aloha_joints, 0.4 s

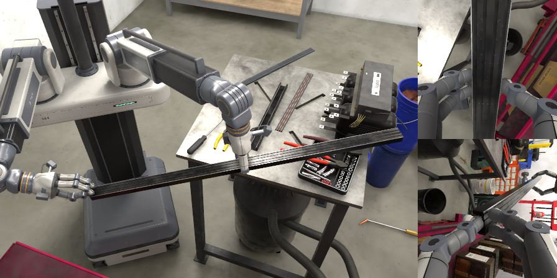R joints 9 82 38 70 -86 -96, 540 -18 138, 17 92 -35, 8 35 93, 5, tips 0 -13 146, 12 9 146, -12 9 146. L joints 21 106 219 -8 -103 147, 623 422 218, -2 14 -99, 98 -17 -4, 29, tips 0 22 145, 12 -24 146, -12 -24 146. Torso joints 678. Camera 1232 178 1010, -67 16 -73, 25 97 -2
[0.359, 1.847, 0.219, -0.145, -1.806, 2.568, 0.23, 0.000, 0.022, 0.145, 0.012, -0.024, 0.146, -0.012, -0.024, 0.146, 0.162, 1.436, 0.038, 1.214, -1.507, -1.680, 0.04, 0.000, -0.013, 0.146, 0.012, 0.009, 0.146, -0.012, 0.009, 0.146, 0.678]

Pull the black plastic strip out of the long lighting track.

[0.355, 1.848, 0.218, -0.138, -1.813, 2.571, 0.11, 0.000, -0.002, 0.134, 0.012, -0.004, 0.139, -0.012, -0.003, 0.138, 0.141, 1.424, 0.038, 1.248, -1.486, -1.690, 0.00, 0.000, -0.007, 0.144, 0.012, 0.006, 0.145, -0.012, 0.006, 0.145, 0.678]
